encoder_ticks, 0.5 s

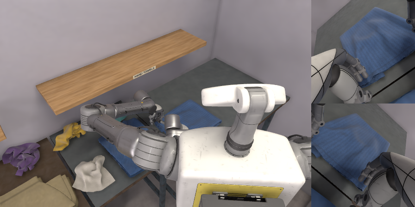R joints 52 1 -79 89 28 -110 130, 508 130 70, -11 9 -99, 76 -63 -14, 30, tips 15 28 134, 25 74 136, 6 74 135, -12 75 131. L joints 50 57 -72 96 69 -41 2, 646 262 68, -9 10 -99, -65 74 14, 30, tips 15 -28 134, 25 -74 135, 6 -74 135, -11 -74 131. Torso joints 812. Base. Camera -363 199 1139, 74 5 -67, 6 -100 0
2643,2060,1149,3056,2368,793,3531,30,15,28,134,25,74,136,6,74,135,-12,75,131,2615,2697,1231,3137,2835,1576,2071,30,15,-28,134,25,-74,135,6,-74,135,-11,-74,131,812,0,0,2048

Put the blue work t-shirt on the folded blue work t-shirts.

2681,2100,1102,3080,2404,825,3554,37,14,25,134,25,77,136,6,77,135,-12,78,132,2632,2664,1229,3084,2885,1590,1994,37,14,-25,134,25,-77,135,6,-77,135,-11,-77,131,811,0,0,2048
